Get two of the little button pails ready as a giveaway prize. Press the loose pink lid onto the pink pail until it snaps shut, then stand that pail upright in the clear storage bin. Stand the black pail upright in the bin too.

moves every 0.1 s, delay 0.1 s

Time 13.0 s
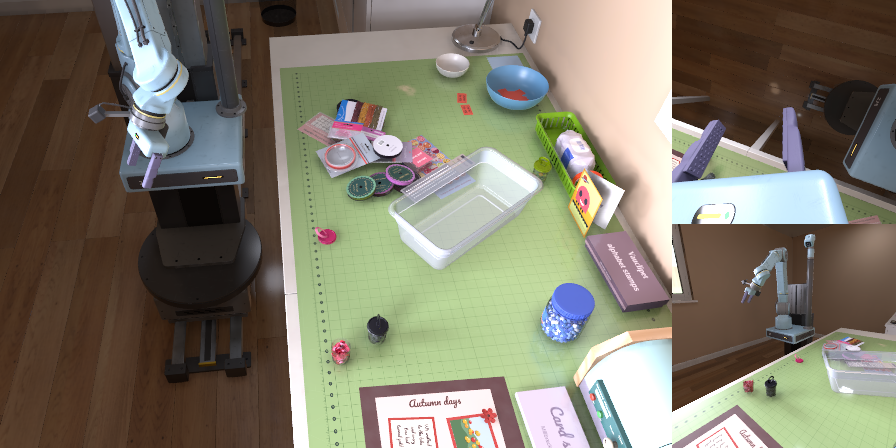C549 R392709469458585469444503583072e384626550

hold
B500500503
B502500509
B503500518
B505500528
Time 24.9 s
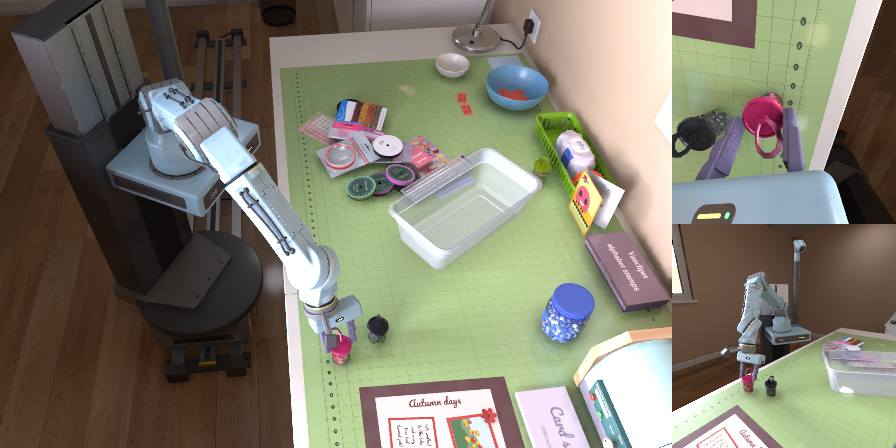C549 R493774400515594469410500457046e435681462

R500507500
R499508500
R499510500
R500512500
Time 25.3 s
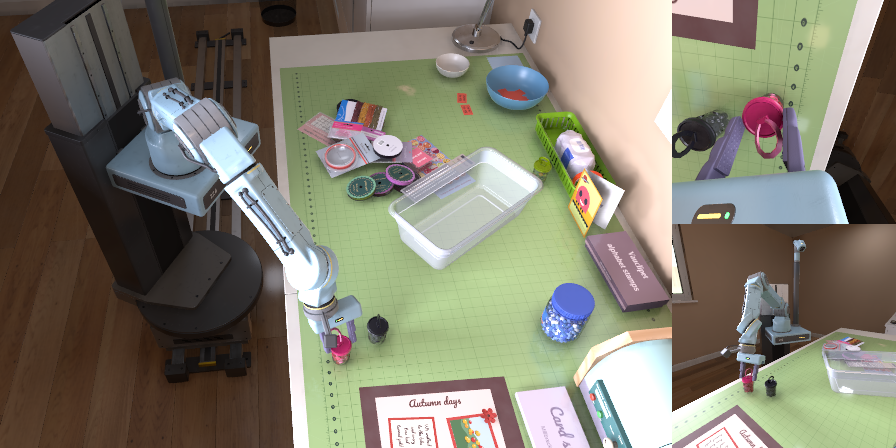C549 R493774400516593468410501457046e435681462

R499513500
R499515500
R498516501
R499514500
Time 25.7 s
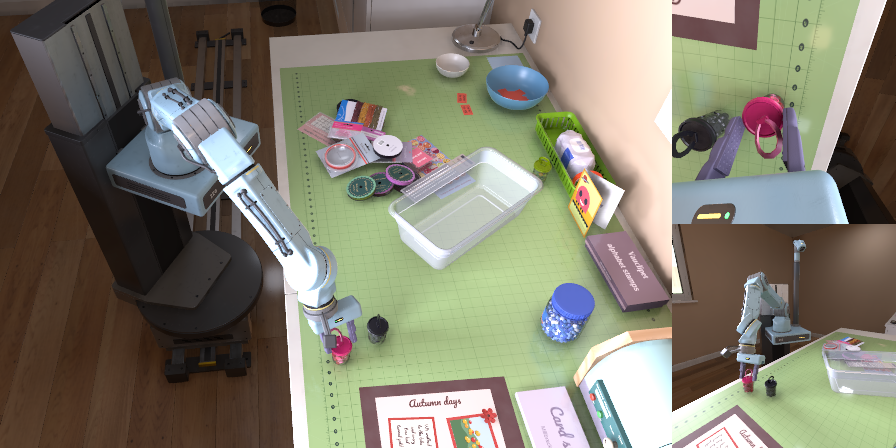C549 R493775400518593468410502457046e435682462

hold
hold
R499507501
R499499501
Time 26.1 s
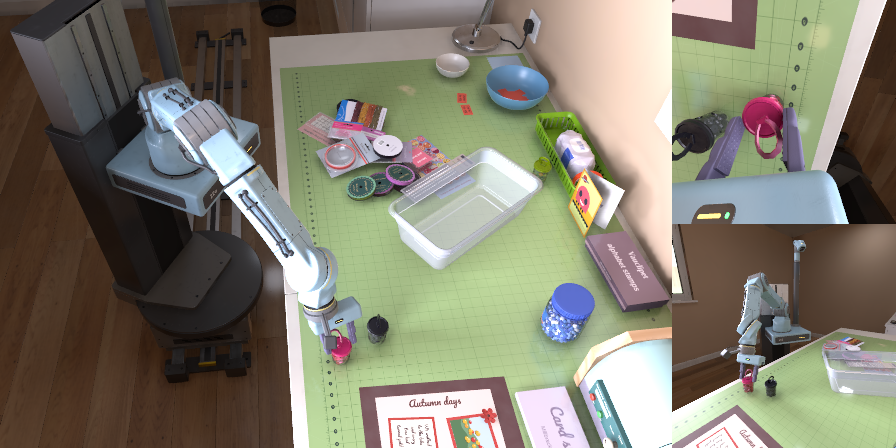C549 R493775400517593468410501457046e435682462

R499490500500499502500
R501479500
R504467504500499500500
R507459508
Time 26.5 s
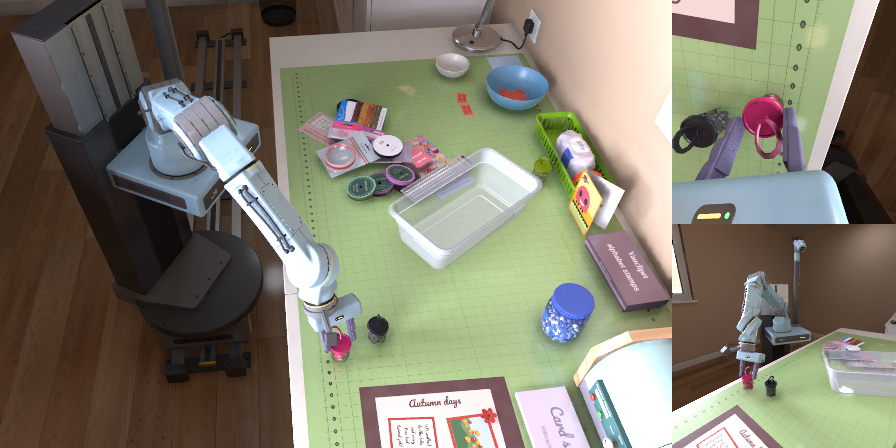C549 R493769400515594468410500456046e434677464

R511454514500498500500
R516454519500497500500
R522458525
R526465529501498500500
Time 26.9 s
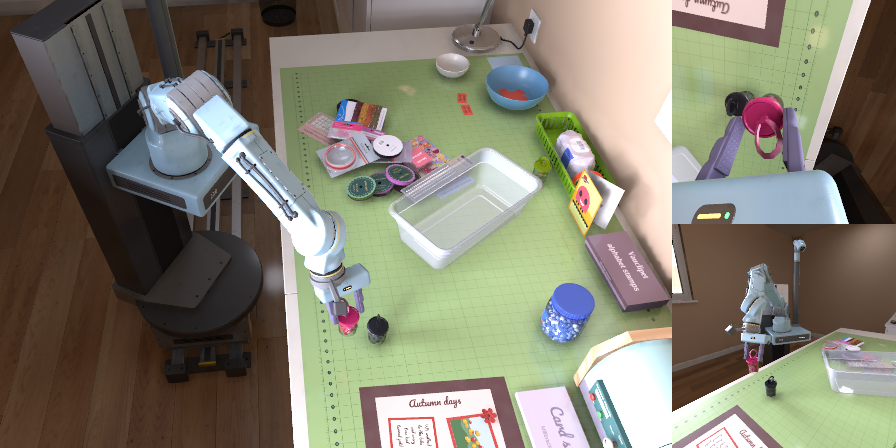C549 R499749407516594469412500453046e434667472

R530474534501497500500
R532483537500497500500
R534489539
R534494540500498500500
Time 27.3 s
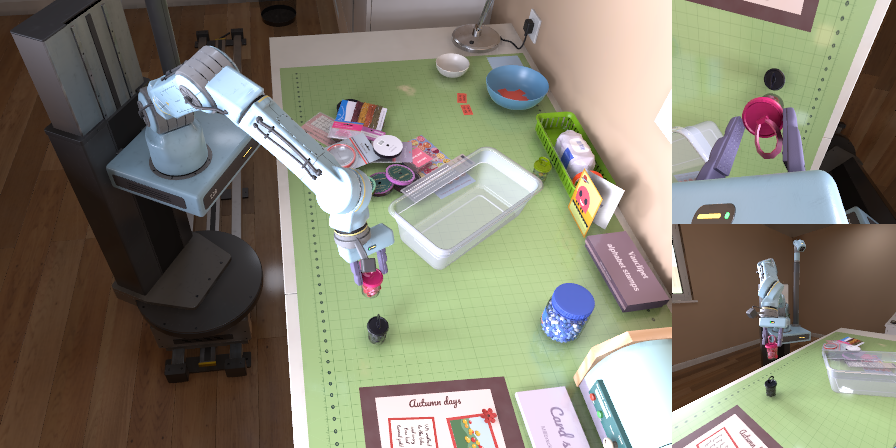C549 R513739423518594470414500450046e441662481

R534497540500497500500
R535499540500497500500
R535500540500497500500
R535502541500497500500
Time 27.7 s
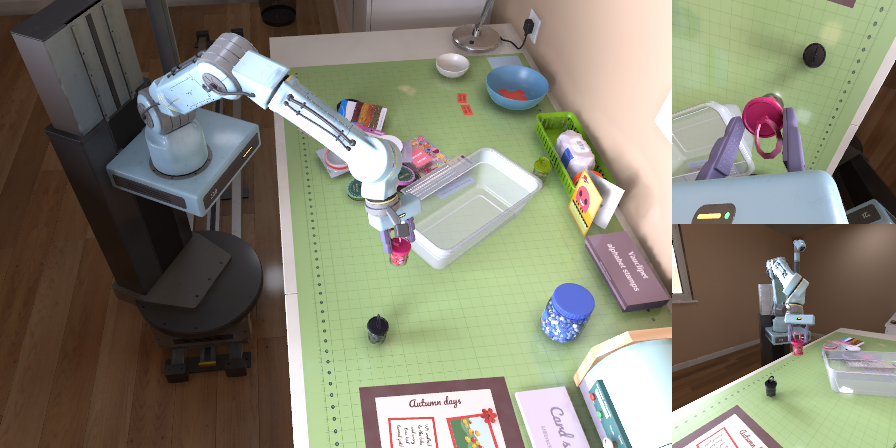C549 R528738440519594471416500446046e450663489

R535503541500498500500
R535505541500498500500
R534507540500497500500
R532509537
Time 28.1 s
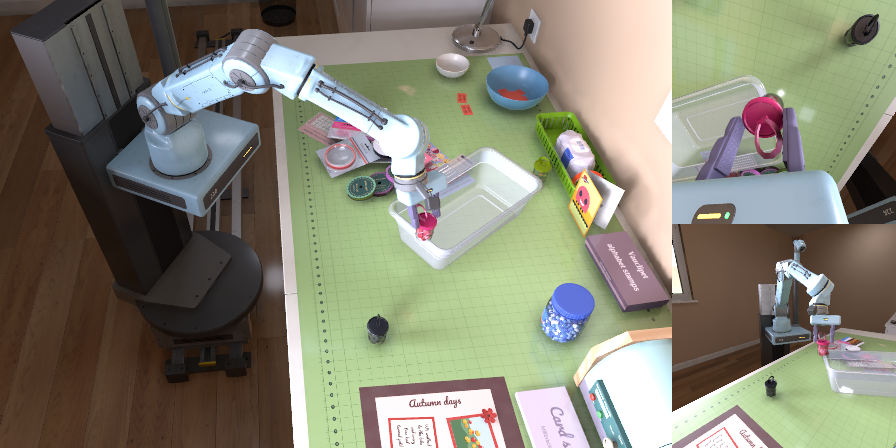C549 R543739458519594471418500443046e461667497

R528510532500499499500
R523511527500499499500
R516509519500499500500
R511508513500499500500
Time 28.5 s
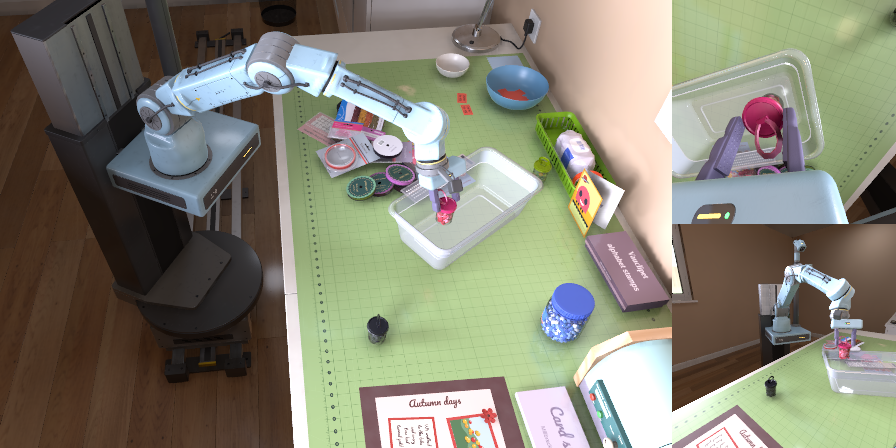C549 R554743470520594471419500442046e467671502

R506504507
hold
hold
R500500500
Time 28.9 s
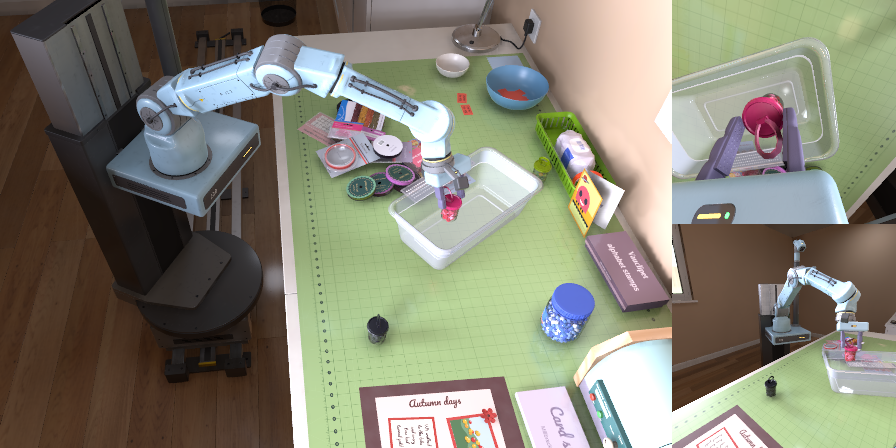C549 R557745474521594472419500441046e470674504

R500501500
R500510501
R500521501
R500532501
R499539501
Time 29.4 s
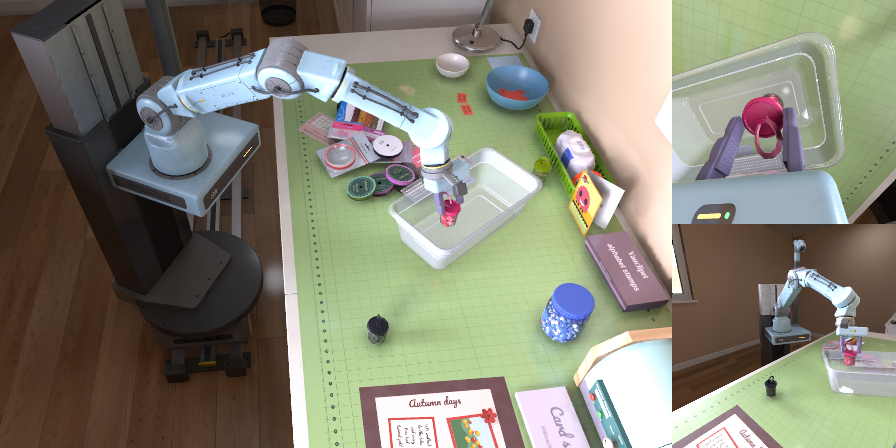C549 R557754474520594472419500441046e472677504

R499540501
R500535501
R500527501
R500520501
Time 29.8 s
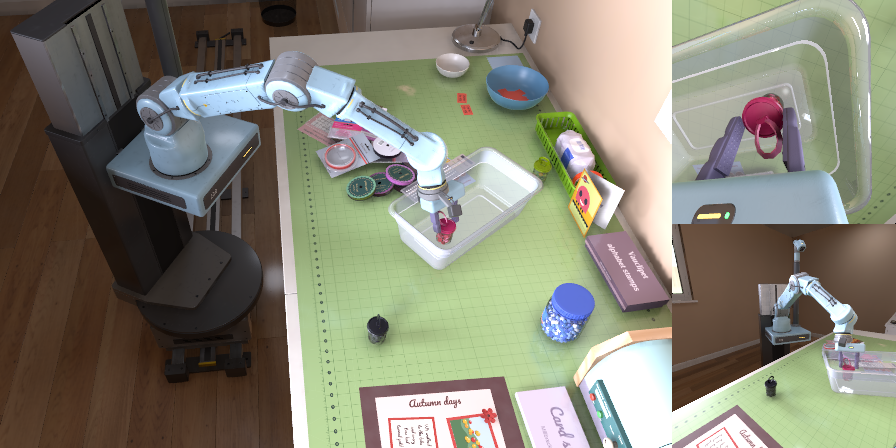C549 R557769474520594471419500441046e475683503

R500514500
R500510500
R500507500
R499505500
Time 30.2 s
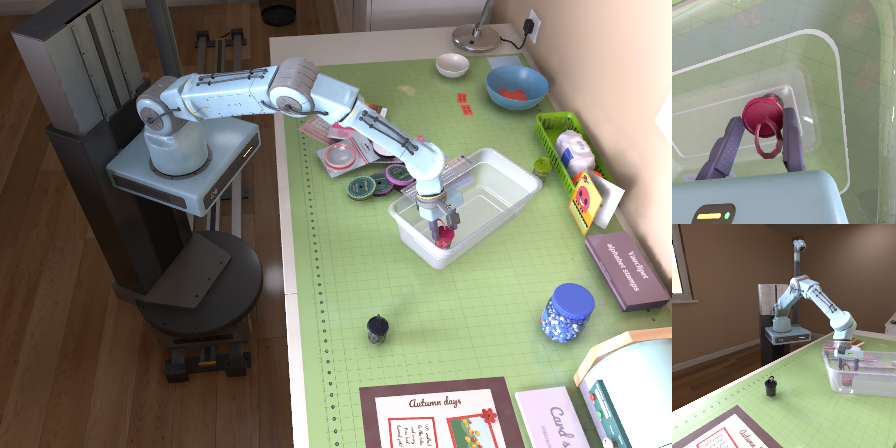C549 R557774475521594471419500441046e476686502

hold
hold
R500503500
hold
R500500500500500500500
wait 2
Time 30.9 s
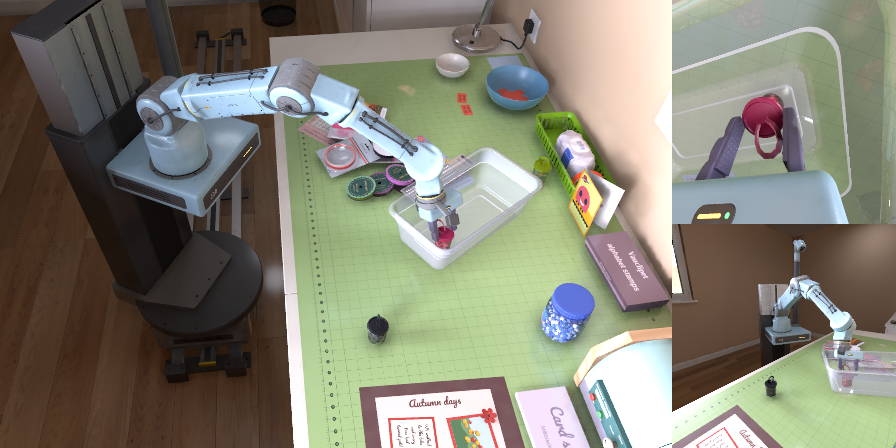C549 R556774475521594471419500441046e476686502

hold
R500500500500500500516
hold
hold
hold
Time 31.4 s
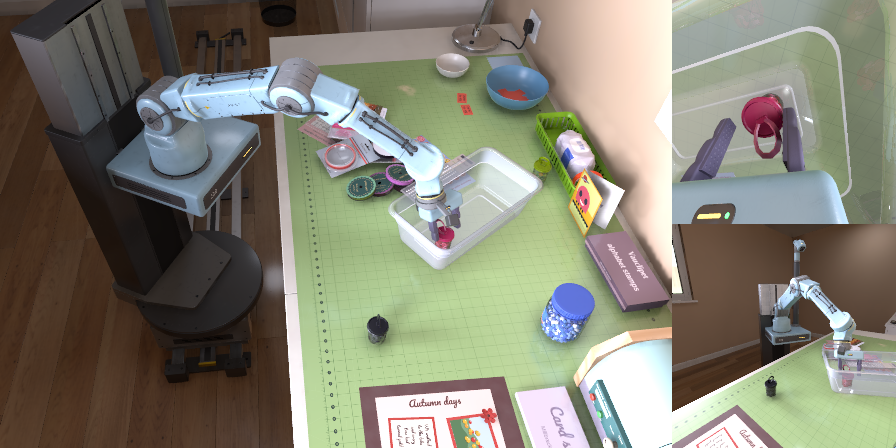C549 R556774475521594472419500441062e476686502

hold
R499493499
R498484498500500501500
R497470496
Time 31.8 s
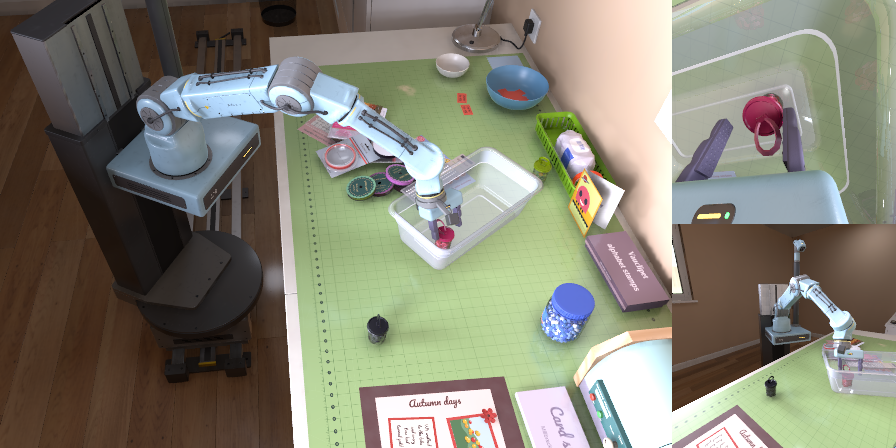C549 R556771474521594471419500441062e475684502

R496459495500501500500
R489456487
R481463477499501500500
R474477467
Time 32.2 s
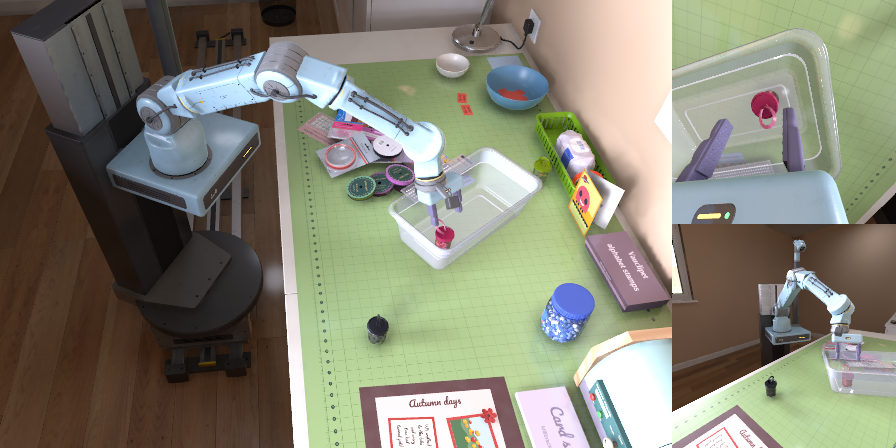C549 R551753468521593471418500442062e468673501

R469490463500501500500
R467499459500502499500
R467503460
R467506460499501500500
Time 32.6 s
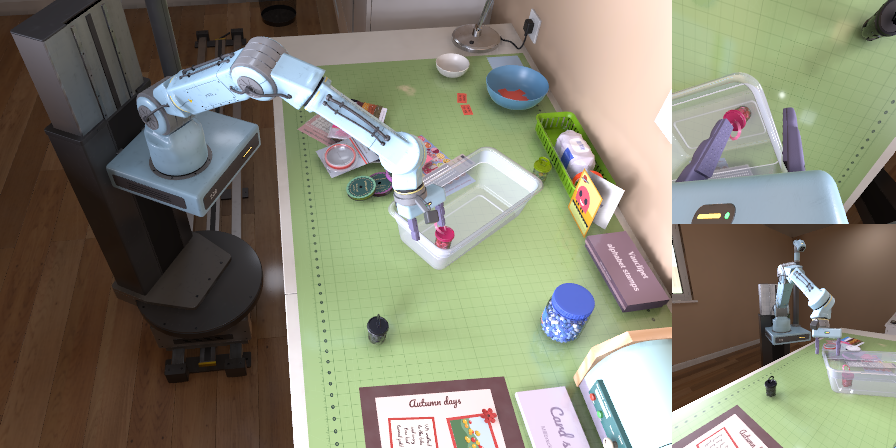C549 R537751451521593470417500444062e458668492

R467508460499501500500
R467509459
R467509460499501500500
R469511461
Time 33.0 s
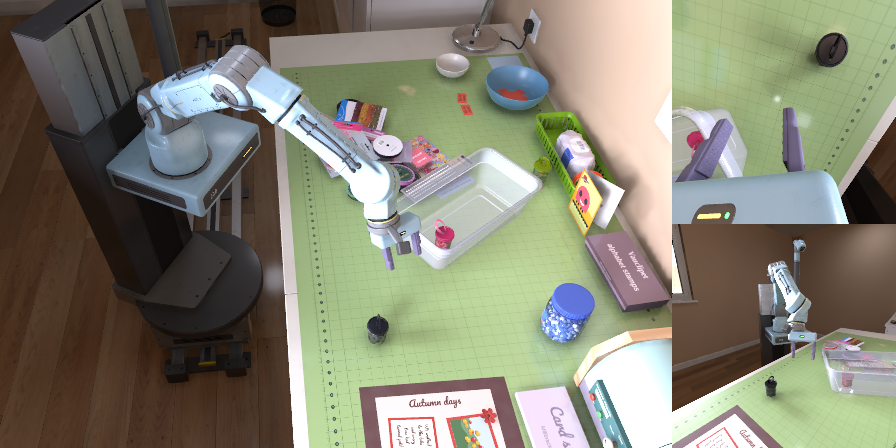C549 R524755436521593469417500444062e451667485

R470512462500501500500
R474514465
R481514472
R489515480
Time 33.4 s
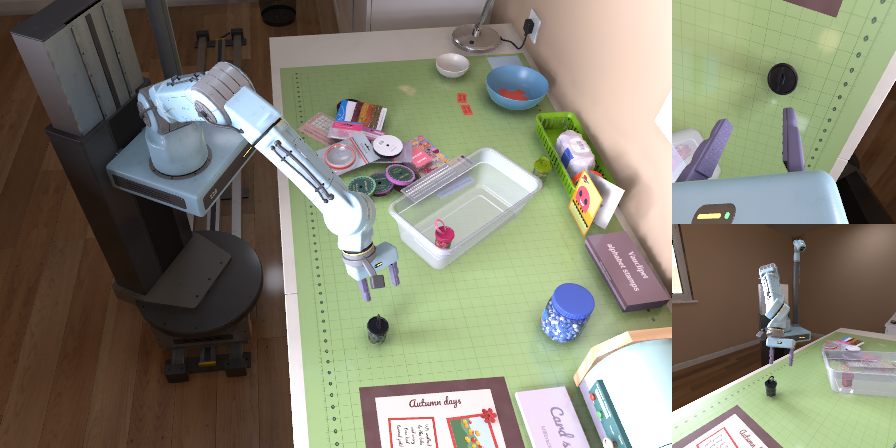C549 R512761419520593468416500445062e443672473

R495513486
R499509493
hold
hold
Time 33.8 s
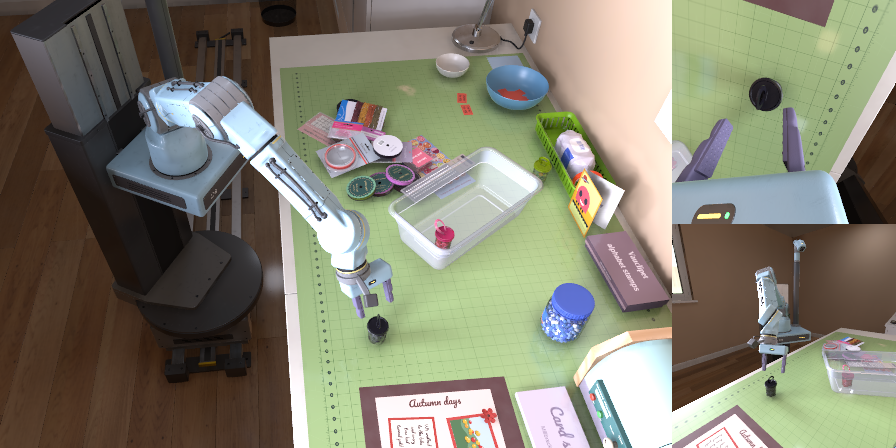C549 R510765415521593468416500445062e442675471

hold
R502508498
R503516495
R504520494
R503518494
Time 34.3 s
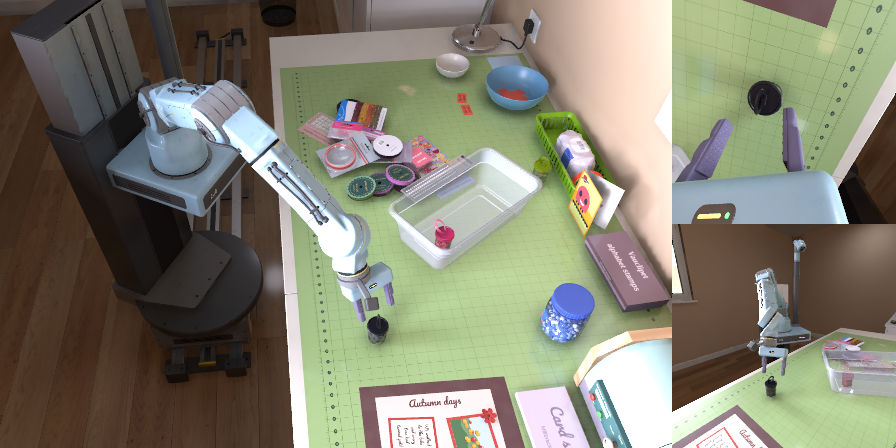C549 R511769413520593468416500446062e444680469

R503514495
R503511497
R503510498
R503508498
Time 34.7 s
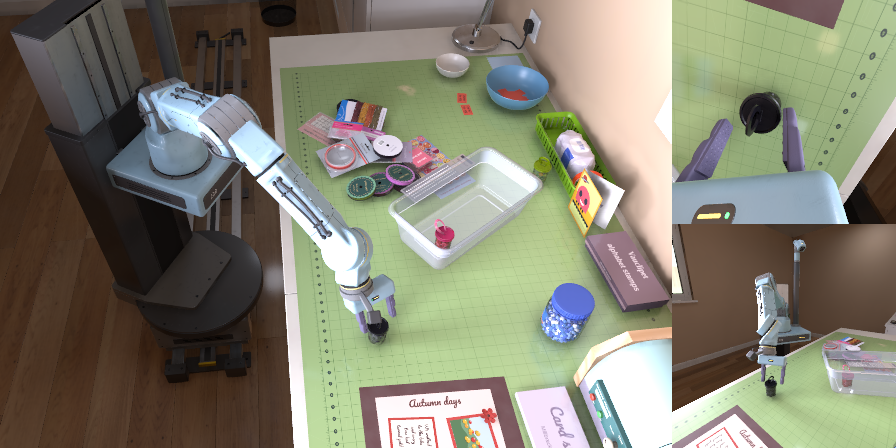C549 R513775412520593468416500446062e446684467

R502505498
hold
R500500500
hold
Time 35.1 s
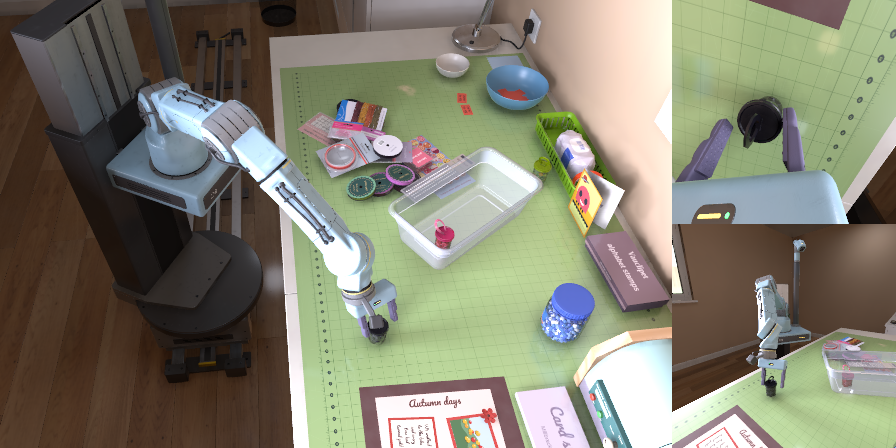C549 R513777411520593468416500446062e447686467

R500500500499500500460
R500500500499500500460
R500500500500500500460
R499500500500500500460
R500500500500500500490
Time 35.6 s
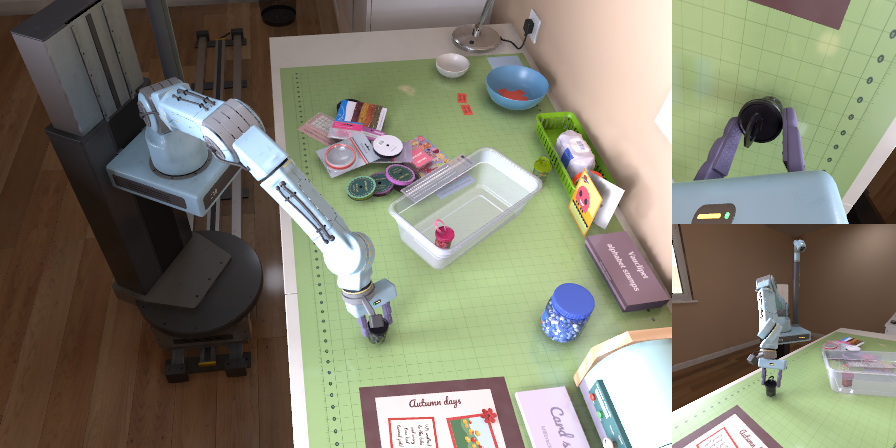C549 R513777411521592468416500446047e447686467

R500500500500500500490
R500499500500500500490
R500492500
R501483501
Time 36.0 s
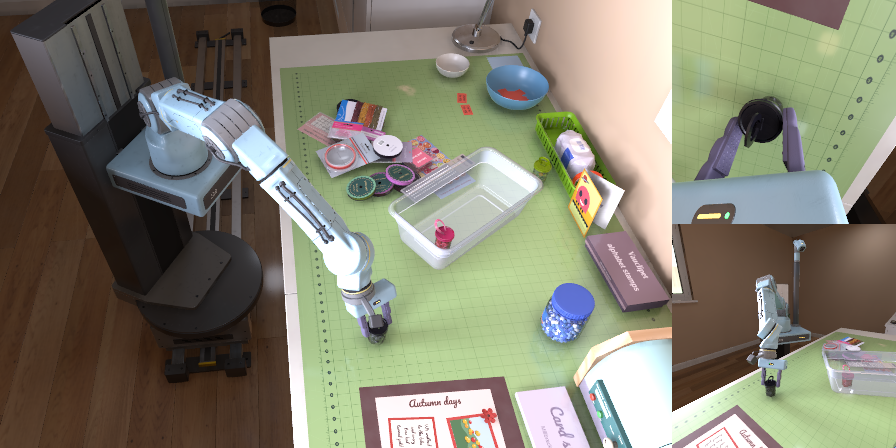C549 R513777411520592467416499446046e447685468

R504474506500499500500
R509469513501498500500
R518468523501497500500
R525472531500497500500
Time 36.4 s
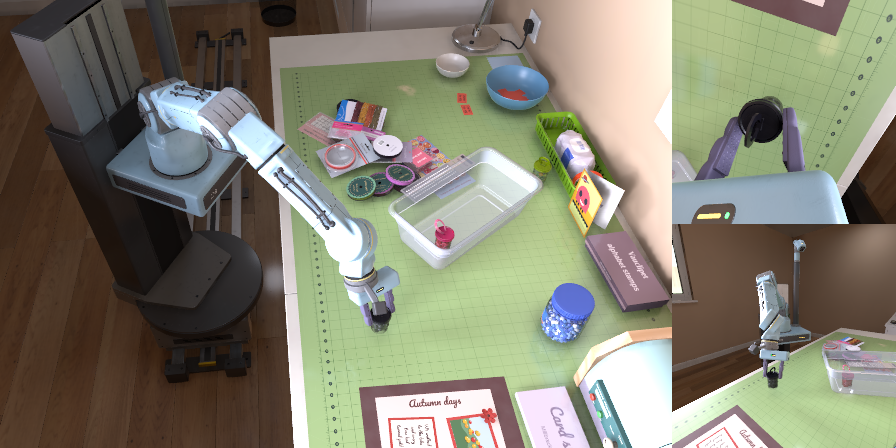C549 R516765415521592468417500444046e446677472

R528475536500497500500
R528475536500496500500
R527476535500496500500
R528476537500496500500
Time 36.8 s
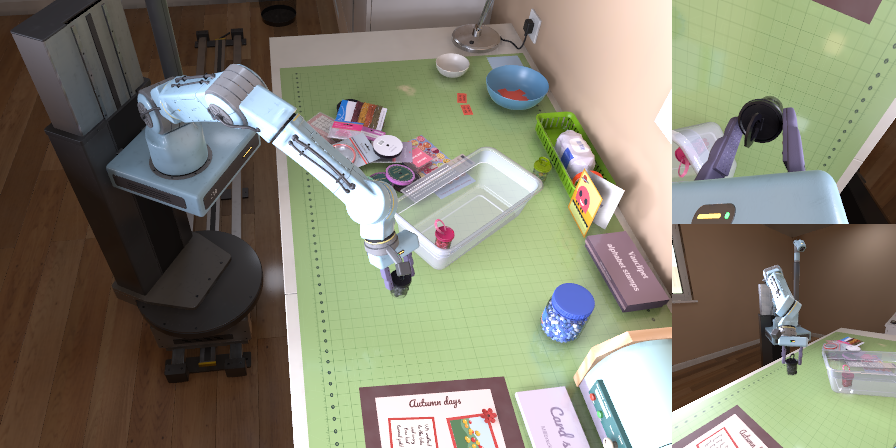C549 R528754430523592470421500439046e451671481

R529477537500496500500
R530478538500496500500
R530481538500496500500
R530483539500496500500
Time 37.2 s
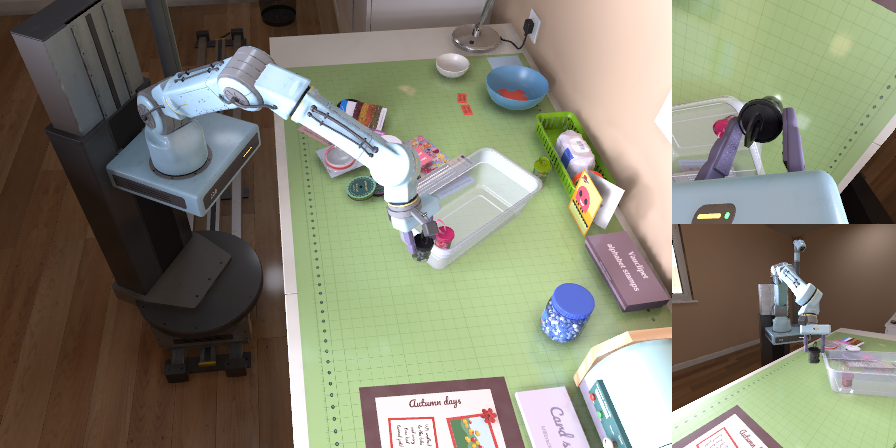C549 R541744447525592471424500434046e457669490

R531490540500496500500
R531499540500496500500
R532505541500496499500
R531508540500497499500
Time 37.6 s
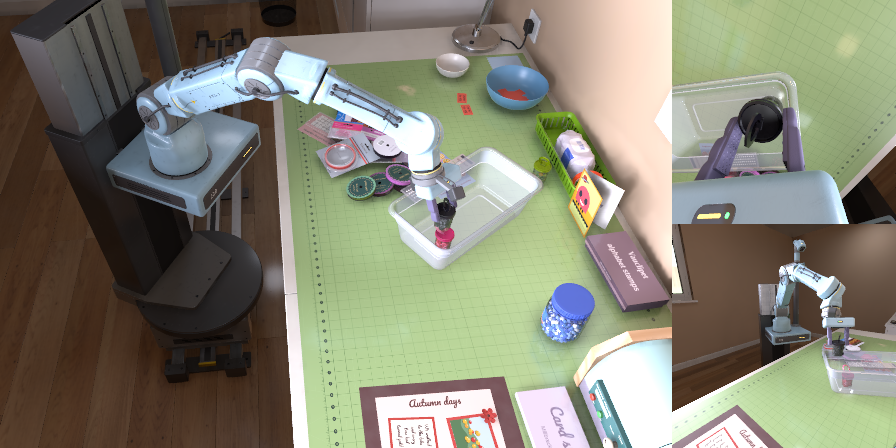C549 R554741464526592473429500430046e466672499

R530509539500497500500
R529510537500497500500
R525510533500497500500
R521508528500498500500
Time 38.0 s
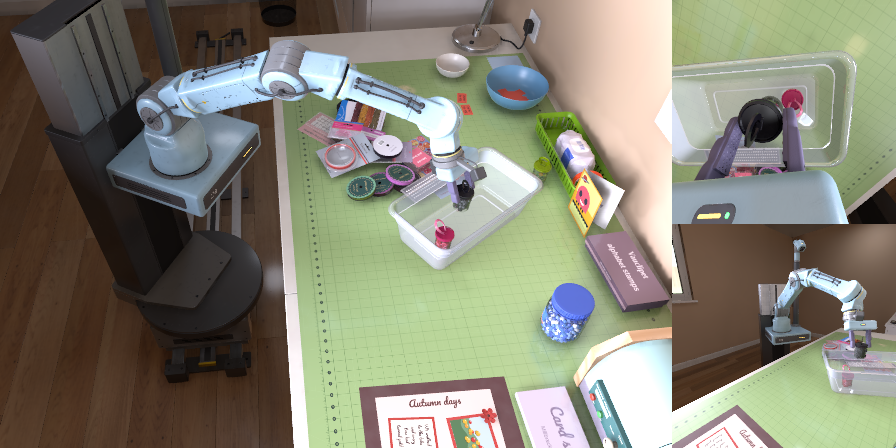C549 R567745481528592474432500427046e476680508

R515506520
R511505514500499500500
R506502507
hold
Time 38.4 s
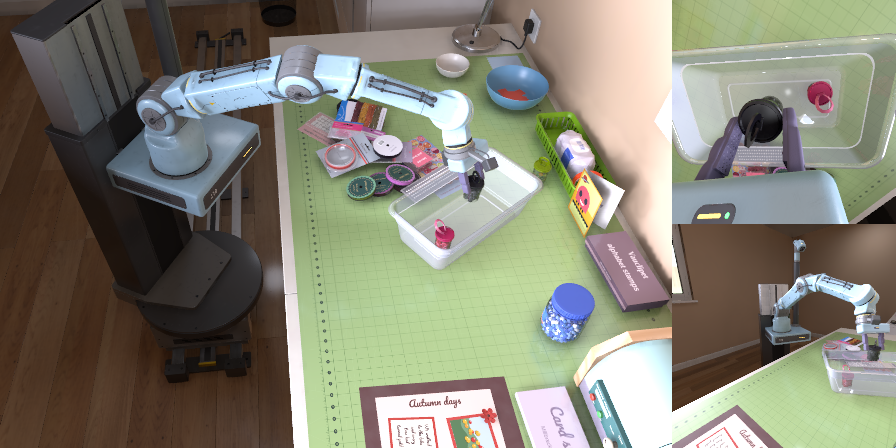C549 R573747489528592474433500426046e479684512

hold
hold
R500510500
R499522500
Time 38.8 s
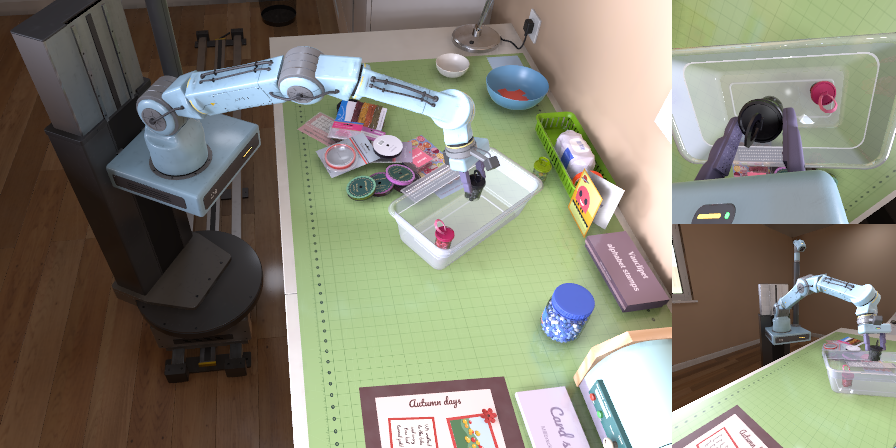C549 R574749489528592474433500426046e480685512

R499534499
R499538499
R500539499
R500535500
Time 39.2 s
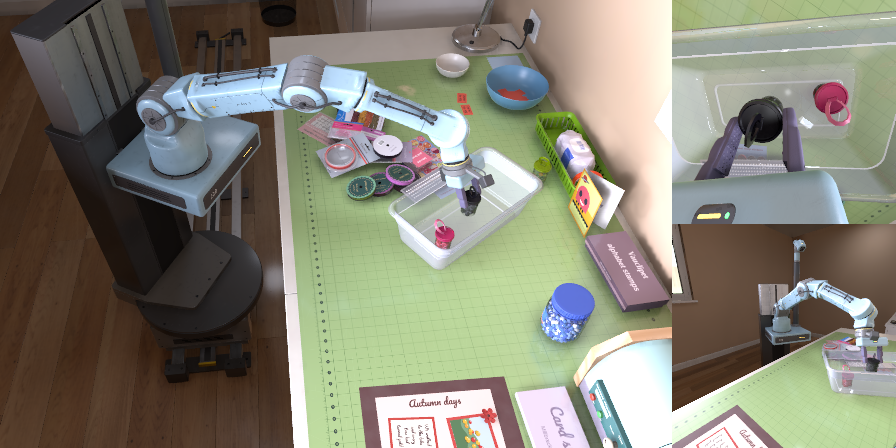C549 R573765489528593474433500426046e482692511

R500527500
R500520500
R500514500
R500509501
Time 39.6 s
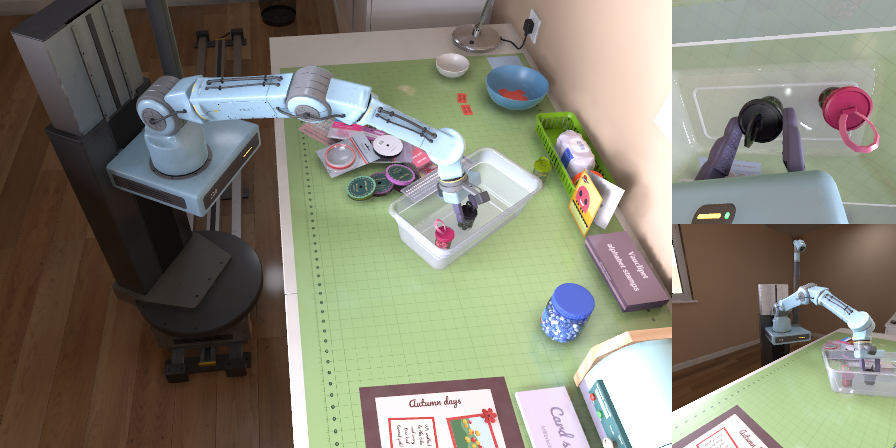C549 R573775489528592474433500426046e484697510

R500506500
R500505500
R500503500
hold
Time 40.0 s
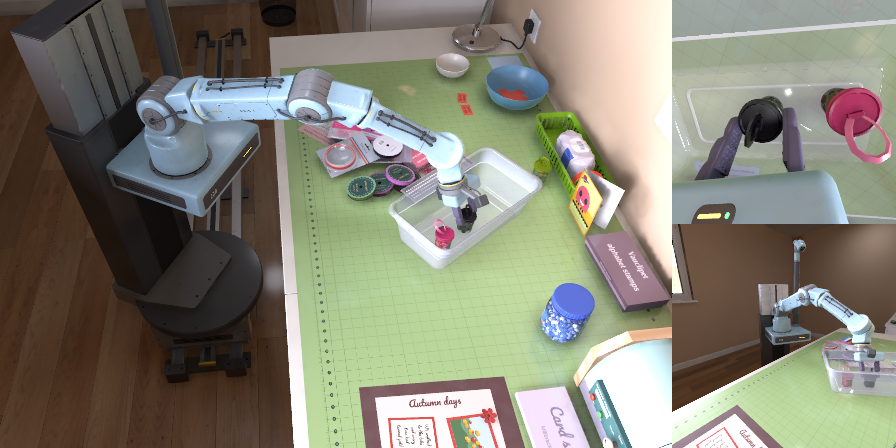C549 R573776489529592474433500426046e484698510

R499502500500500500500
hold
hold
R500503500500500501515
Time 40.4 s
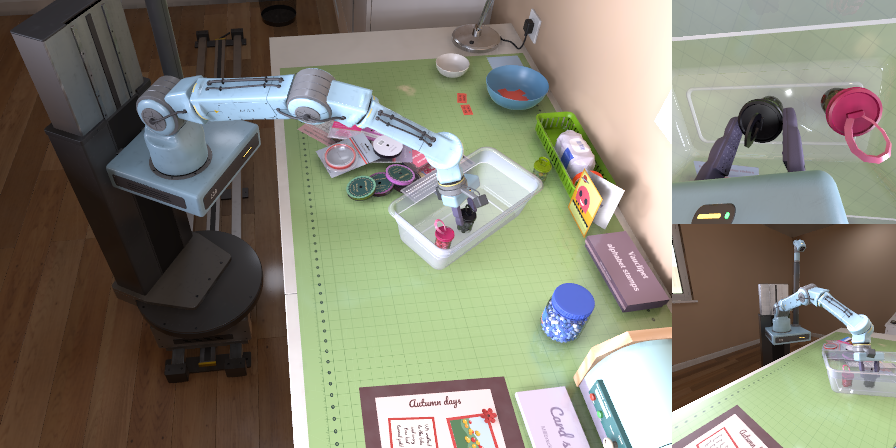C549 R573776489529592474433500426046e484697510

hold
hold
hold
hold
hold
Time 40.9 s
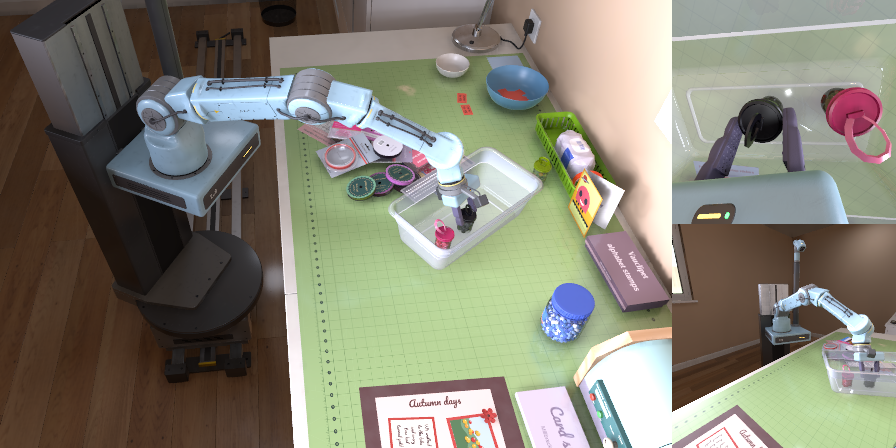C549 R573776489529592474433500426047e484698510

hold
hold
R500497500
R499489499
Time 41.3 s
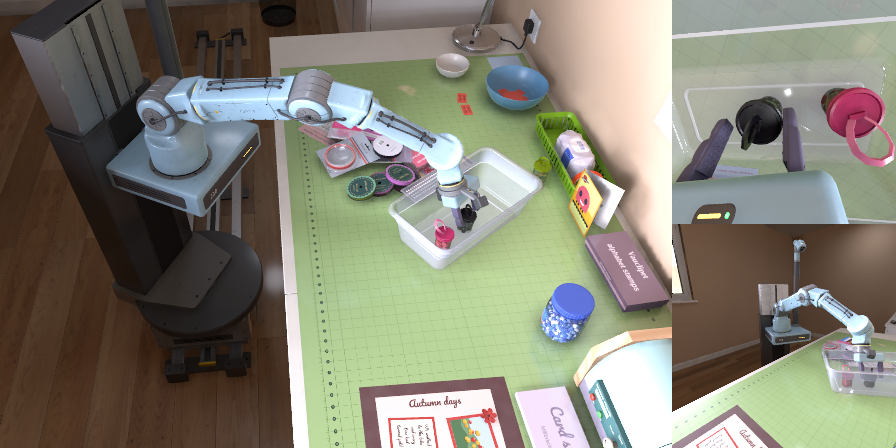C549 R573777489528592474433500426062e484698510

R498478498
R496466499
R494457501
R486455505
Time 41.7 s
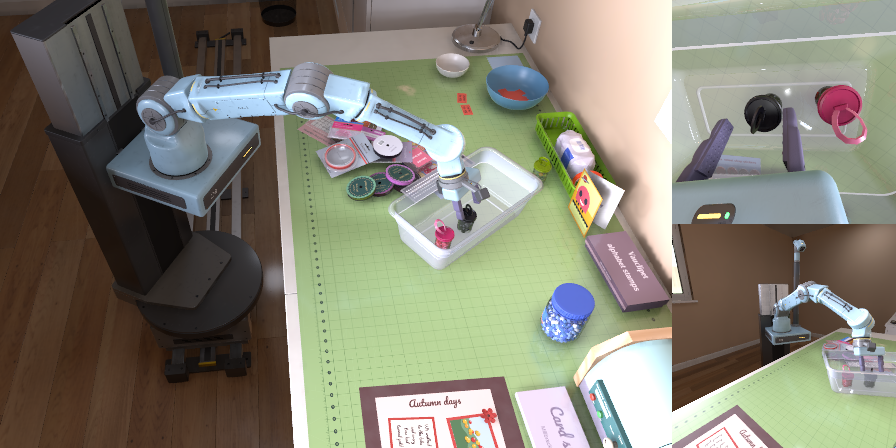C549 R572768488528592474433500426062e482692510

R479459508
R476463508
R478469507e478467498
R483477505e483476498
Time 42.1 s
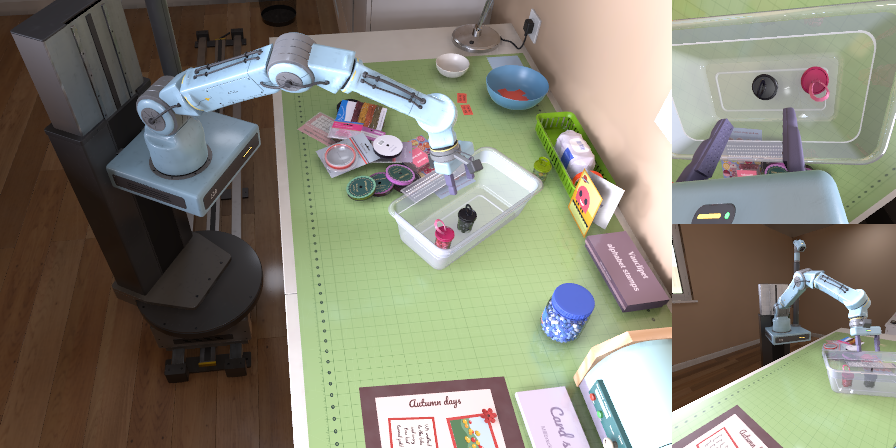C549 R563748492529592474433500426062e471671511

R488483504
R494491503
R498498501
hold
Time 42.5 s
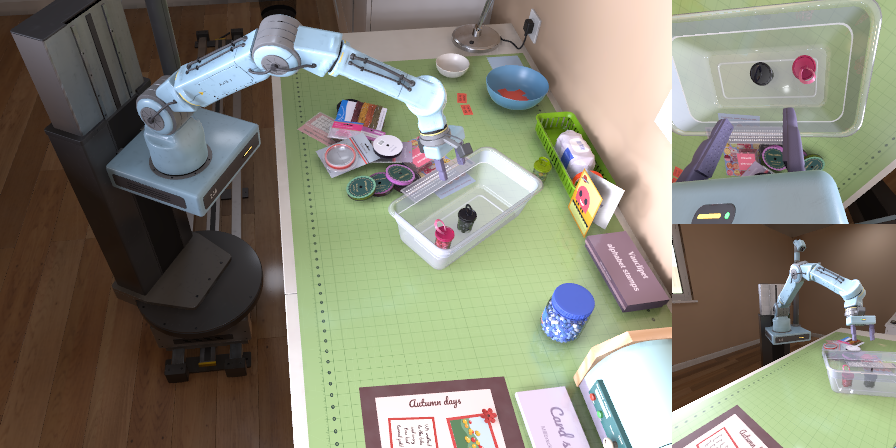C549 R559742493528592474433500426062e468667511

hold
hold
hold
hold
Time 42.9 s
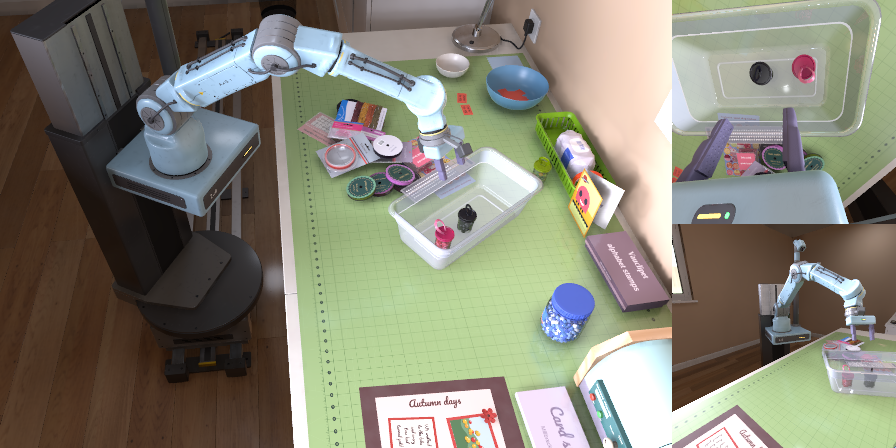C549 R559742493528592474433499426062e468667511

hold
hold
hold
hold
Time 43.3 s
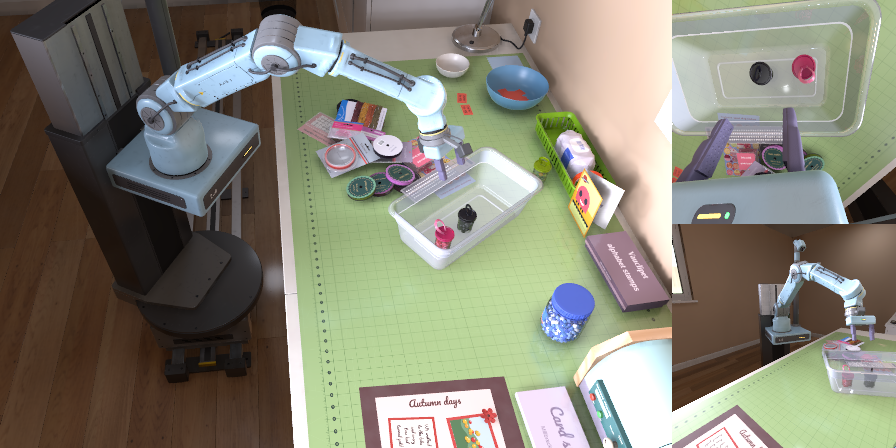C549 R559742493528592474433499426062e468667511

done
